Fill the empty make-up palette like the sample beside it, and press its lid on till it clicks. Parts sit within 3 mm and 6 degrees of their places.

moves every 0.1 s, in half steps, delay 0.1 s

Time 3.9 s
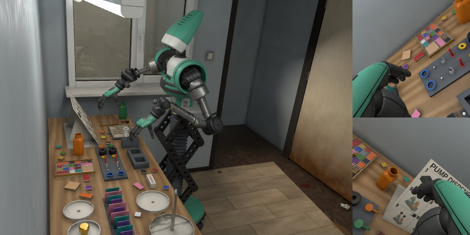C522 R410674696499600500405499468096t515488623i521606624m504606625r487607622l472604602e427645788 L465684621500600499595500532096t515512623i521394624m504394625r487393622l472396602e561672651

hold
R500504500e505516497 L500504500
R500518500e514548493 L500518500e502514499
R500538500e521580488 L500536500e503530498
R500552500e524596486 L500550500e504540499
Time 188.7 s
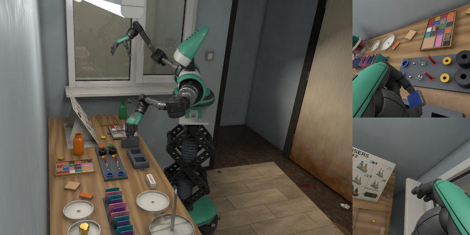C522 R411609794500600500400500501096t515488623i521606624m504606625r487607622l472604602e475617845 L442700671496600497557504582012t515472624i515434625m507455563r490458557l478458551e497636621

L456476631502536511500
L457482633502534511500
L459496633501530512500e400498581
L458512632499526510500e405504595
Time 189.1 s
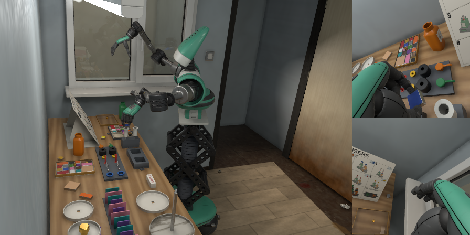C522 R411609794500600500400500501096t515488623i521606624m504606625r487607622l472604602e475617845 L433695698489599500574509567012t515472624i515434625m507455563r490458557l478458551e476635635

L457528630499524510500e415512603
L459544629498522508500e427524607
L459552626498522508500e439530611
L458556624498520508500e452534612
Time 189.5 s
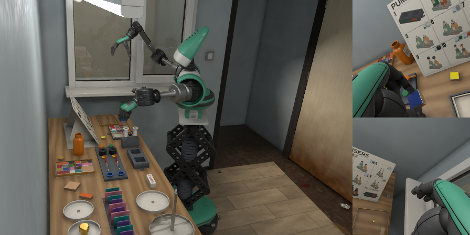C522 R411609794500600500400500501096t515488623i521606624m504606625r487607622l472604602e475617845 L425702724483599501583514554012t515472624i515434625m507455563r490458557l478458551e461639657

L456562621500520507500e464538608
L455564619500520507500e476538608
L458564610500518507500e486540601
L465560596500516507500e495538590
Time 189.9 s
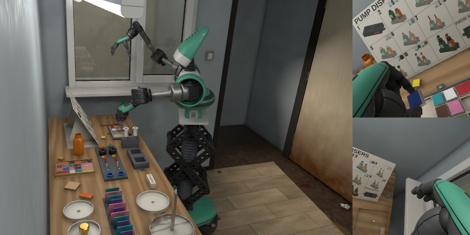C522 R411609794500600500400500501096t515488623i521606624m504606625r487607622l472604602e475617845 L417714749479598502589518542012t515472624i515434625m507455563r490458557l478458551e455646680

L473554571501512504500e501534569
L480546549501510504500e505528547
L488538525e506522530
L492526510
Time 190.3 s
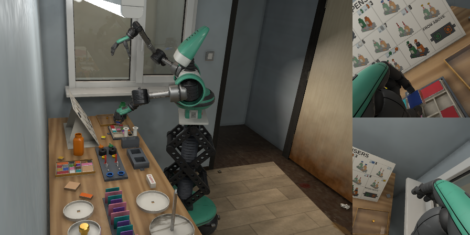C522 R411609794500600500400500501096t515488623i521606624m504606625r487607622l472604602e475617845 L412724763476597503591521534012t515472624i515434625m507455563r490458557l478458551e456652691

L497518502
L499508498
hold
hold
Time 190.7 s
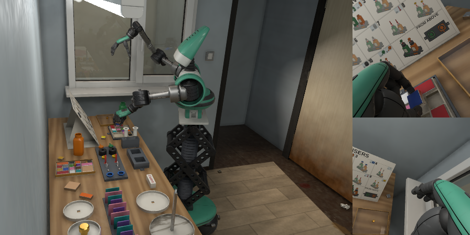C522 R411609794500600500400500501096t515488623i521606624m504606625r487607622l472604602e475617845 L411727764476597504591521534012t515472624i515434625m507455563r490458557l478458551e456653692

hold
L503500498
L505502497
L505508497
L502514499
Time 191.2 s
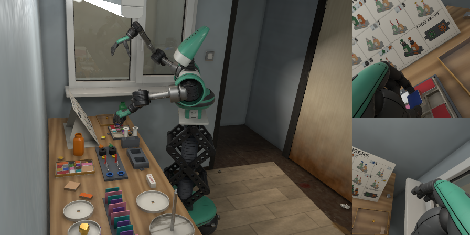C522 R411609794500600500400500501096t515488623i521606624m504606625r487607622l472604602e475617845 L412727763476597504591521534012t515472624i515434625m507455563r490458557l478458551e456654691

L500514500
L500512500
L500506500
L503504501
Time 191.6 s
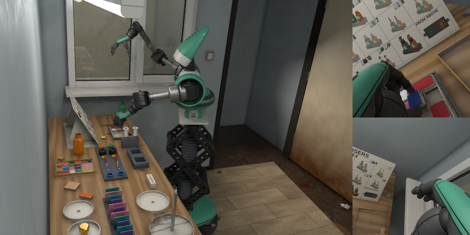C522 R411609794500600500400500501096t515488623i521606624m504606625r487607622l472604602e475617845 L412730763476597504591521534012t515472624i515434625m507455563r490458557l478458551e457655692

L504500499
L508500497
L505500497
L503502498
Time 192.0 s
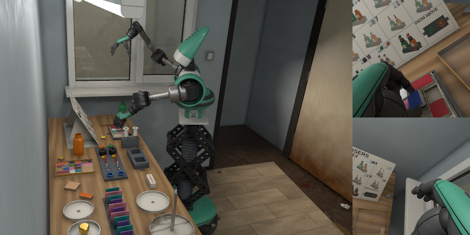C522 R411609794500600500400500501096t515488623i521606624m504606625r487607622l472604602e475617845 L413730763476597504591521534012t515472624i515434625m507455563r490458557l478458551e457655691

L500502500
L500502500
hold
hold
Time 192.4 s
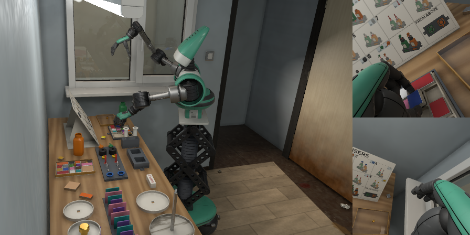C522 R411609794500600500400500501096t515488623i521606624m504606625r487607622l472604602e475617845 L413731763476597504591521534012t515471624i515433625m507455563r490458557l478458551e457656692

L500502500t500493499i501509498r500499499
Lt500498500i500503500
Lt500501500i500499500r500501500
Li500499500r500501500
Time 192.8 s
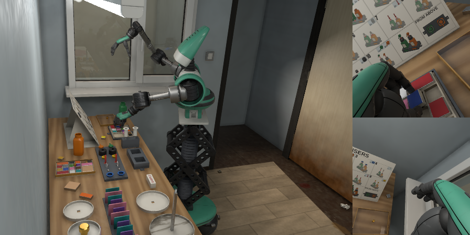C522 R411609794500600500400500501096t515488623i521606624m504606625r487607622l472604602e475617845 L413731763476597504591521534013t515472624i515432626m507455563r490458556l478458551e457656692

L500498500t500502500i500498500
L500494500t500502500i500498500
L499484491t500506500i500494500m500500502r500500502l500501501
L497474481500502500500t500511500i500491500m500501506r500501504l500500503
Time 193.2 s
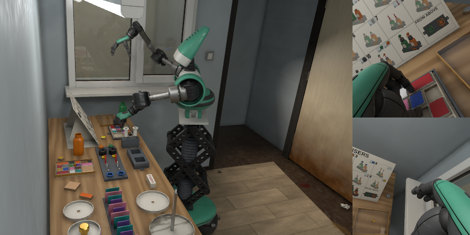C522 R411609794500600500400500501096t515488623i521606624m504606625r487607622l472604602e475617845 L413730762476597504591521534018t515475624i515429625m507455564r490458557l478459552e457655691

L490470456498504497500m500502507l500501504e492468455
L483470432493506493500m500501507r500501506l501503504e493462440
L476476407491508489500m500500505l501502504e498458422
L475480394489508488500r500500504l501501504e506460412
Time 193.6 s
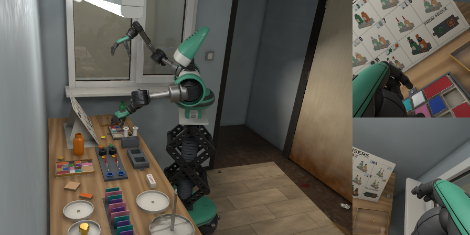C522 R411609794500600500400500501096t515488623i521606624m504606625r487607622l472604602e475617845 L410724750480598501593519530030t515484624i515422625m507457572r490460563l479461557e456649679

L475484387488508486500m500499502r500500502e514462409
L476486389487510487500r500500502e520466415
L476488400488510489500e522470425
L479490415491508489500e520476441
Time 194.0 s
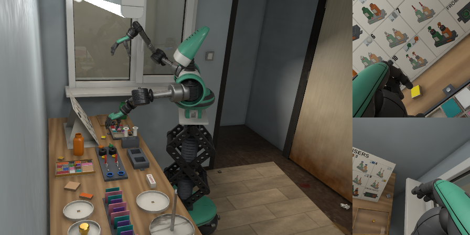C522 R411609794500600500400500501096t515488623i521606624m504606625r487607622l472604602e475617845 L405722728487599494596514522031t515485624i515422625m507456574r490460566l479461559e459642662

L484494433493506493500e517482457
L487494451495504496500
L492496470496502498500
L495496482
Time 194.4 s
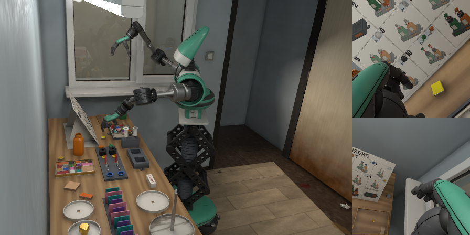C522 R411609794500600500400500501096t515488623i521606624m504606625r487607622l472604602e475617845 L402721717491599490598511519031t515485624i515422625m507456574r490460566l479461559e462639655

L499498491
hold
hold
B500500498
B502500490
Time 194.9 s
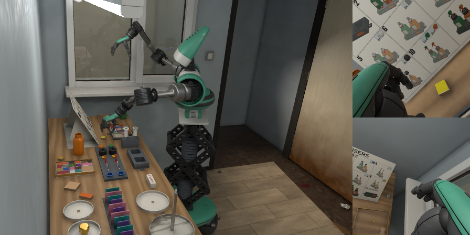C522 R411609794500600500400500502096t515488623i521606624m504606625r487607622l472604602e475617845 L402720716491599490598511519031t515485624i515422625m507456574r490460566l479461559e462639655

B506501474
B511503456
B514504441
B516504433
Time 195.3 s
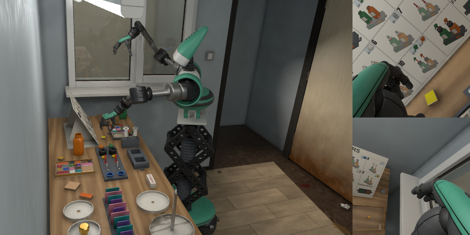C522 R414609806500600500401499512096t515488623i521606624m504606625r487607622l472604602e483617850 L396720730490599491599511508031t515485624i515422625m507456574r490460566l479461559e450639662

B516503431
B515503435
B512502446
B509502461
